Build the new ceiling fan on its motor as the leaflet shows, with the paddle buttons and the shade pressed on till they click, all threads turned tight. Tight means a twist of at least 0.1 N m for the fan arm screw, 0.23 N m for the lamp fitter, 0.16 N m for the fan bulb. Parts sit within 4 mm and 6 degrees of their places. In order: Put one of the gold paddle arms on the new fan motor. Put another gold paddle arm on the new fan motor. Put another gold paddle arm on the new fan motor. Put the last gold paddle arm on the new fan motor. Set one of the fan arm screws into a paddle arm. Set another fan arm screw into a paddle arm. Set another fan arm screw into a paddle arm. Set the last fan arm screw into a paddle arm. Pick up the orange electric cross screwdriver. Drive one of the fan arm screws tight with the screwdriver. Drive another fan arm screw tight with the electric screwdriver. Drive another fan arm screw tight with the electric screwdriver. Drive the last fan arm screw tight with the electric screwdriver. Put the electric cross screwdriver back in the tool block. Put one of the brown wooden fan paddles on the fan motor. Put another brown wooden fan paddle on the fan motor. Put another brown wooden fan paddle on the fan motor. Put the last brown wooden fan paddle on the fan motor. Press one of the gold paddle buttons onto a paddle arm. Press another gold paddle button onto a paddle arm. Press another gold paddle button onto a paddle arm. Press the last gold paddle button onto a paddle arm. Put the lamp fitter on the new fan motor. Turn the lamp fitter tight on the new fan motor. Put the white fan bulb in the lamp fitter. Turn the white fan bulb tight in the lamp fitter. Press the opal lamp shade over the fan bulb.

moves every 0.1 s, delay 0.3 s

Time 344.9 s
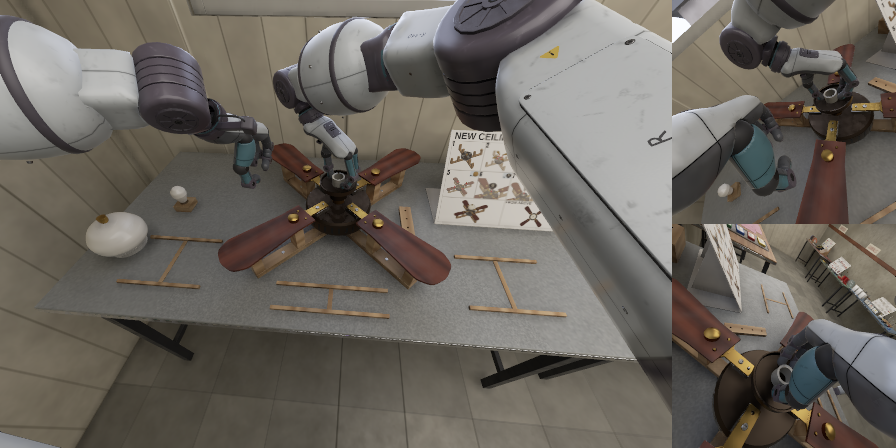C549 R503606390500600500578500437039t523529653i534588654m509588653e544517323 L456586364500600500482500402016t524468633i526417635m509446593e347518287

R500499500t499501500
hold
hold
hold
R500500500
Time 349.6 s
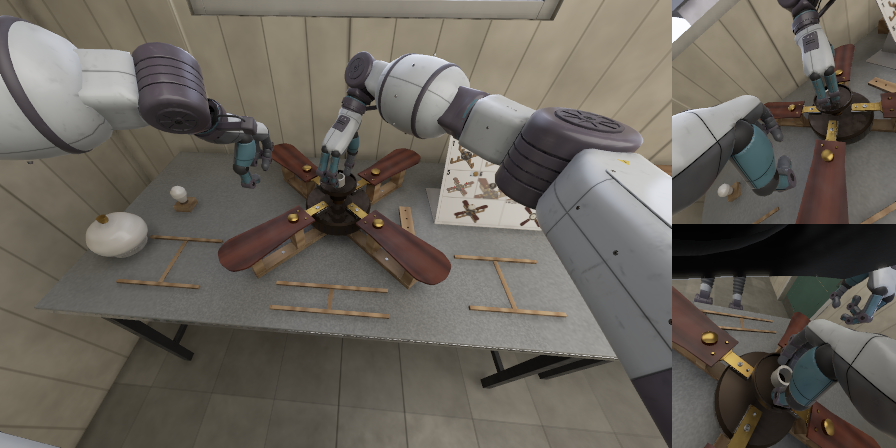C549 R503605390500600500434500424041t522528653i534589654m509589654e577547322 L456586363500600500482500402016t524468633i526417635m509446593e347518287

Rt501512497i499495499m499492497
Rt502522493i498489497m500486495
Rt502524493i498488497m500486495
R501500500500507500500t503525492i498487496m499485495
R501500500500518500500t503526491i498486496m499484494
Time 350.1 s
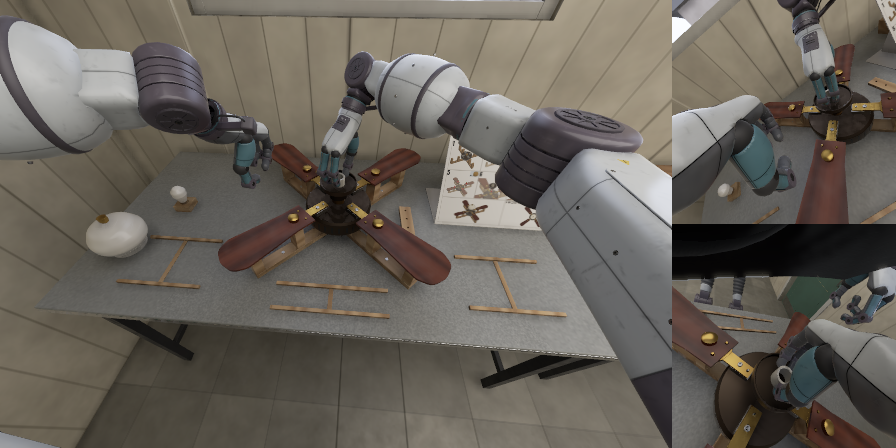C549 R503605390500600500434500424028t522535653i534583655m509584655e577547322 L456586364500600500482500402016t524468633i526417635m509446593e347518287

R501500500500529500500t502524492i499487496m499486495e537501489
R501500500500537500500t502526491i498486496m500485494
R501500499501543500500e552497481
R500500499501546501500i498487496e553490478
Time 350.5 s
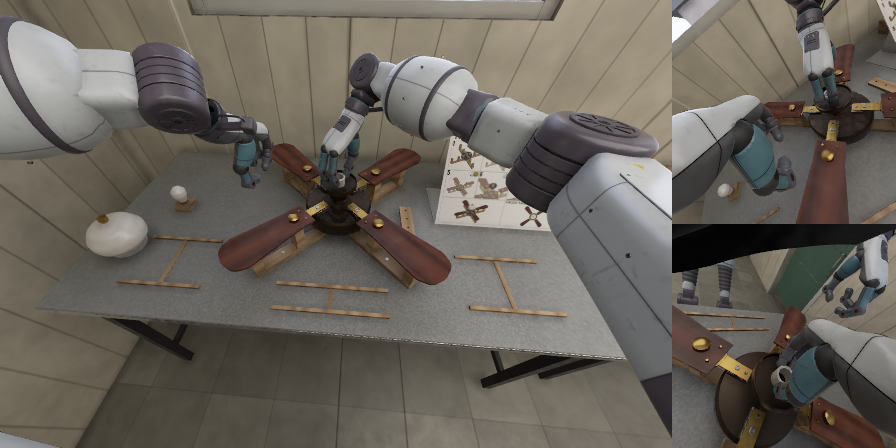C549 R503605390501600500422500437026t522536653i533582654m509584654e582548321 L456586364500600500482500402016t524468633i526417635m509446593e347518287

R500500499501545502500t502525492m499485495e546479480
R500500500500540502500
R499500500500536502500e524472487
R498500500501534501500
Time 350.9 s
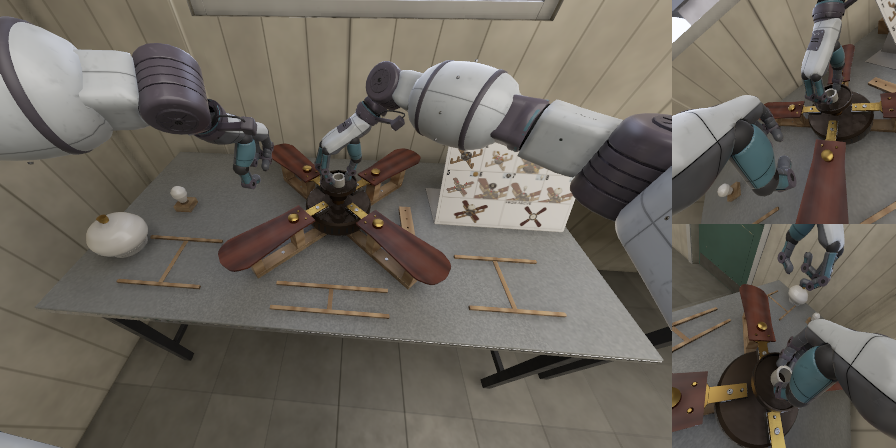C549 R502606389502600500400502495026t522536653i534582654m509584654e601546314 L456587364500600500482500402016t524468633i526417635m509446593e347518287

R498500499501531501500t502524492i498488496m500487495
R498500499501528501500
R498500499500527501500
R498500499500528500500e500491499
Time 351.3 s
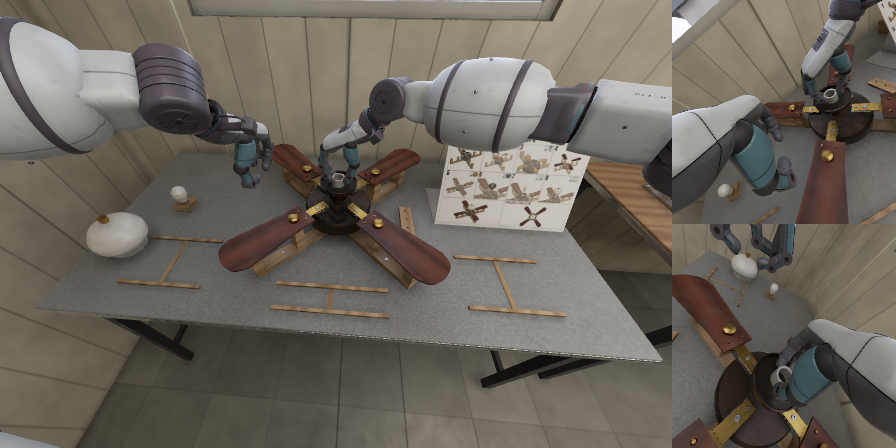C549 R502606389501600500411501546026t522535653i534581654m509583654e611534309 L456587364500600500482500402016t524468633i526417635m509446593e347518287

R498500499500531500500e501515501
R498500499500534500500e500530503
R498500500500535500500t504526491i498489497m499486495
R498500500500540500500
